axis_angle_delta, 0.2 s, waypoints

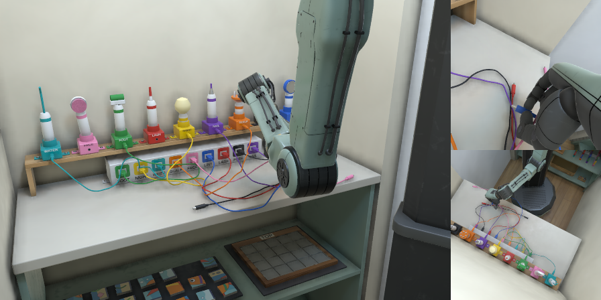R 346 -381 87, 17 -3 -98, -62 -78 -9, 0, tips 22 46 128, 24 69 131, 8 54 76, -14 52 68. Base. Camera -127 633 533, 51 -79 -35, -84 -54 -2

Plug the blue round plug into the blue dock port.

position: 1.6 -2.7 1.8; rotation: -0.46 -0.78 0.43 5.1; thumb: 0.4 2.4 -1.6; index: 0.5 -2.3 -1.6; middle: 0.0 0.0 0.1; ring: 0.0 -0.1 0.0
base: 0.0 0.0 0.0
